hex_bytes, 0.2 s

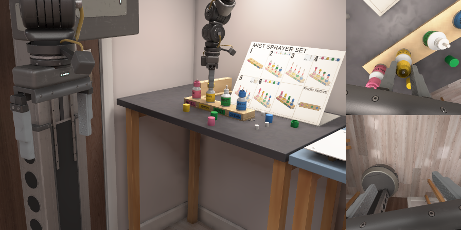R -180 217 572, 0 100 0, -52 0 -86, 110. L 164 340 1559, 0 100 0, -6 0 -100, 27. Base. Camera 447, 0 29 96, 100 -1 0

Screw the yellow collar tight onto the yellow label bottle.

8008008008008008000008058098517FB7FBD1CFED800800800
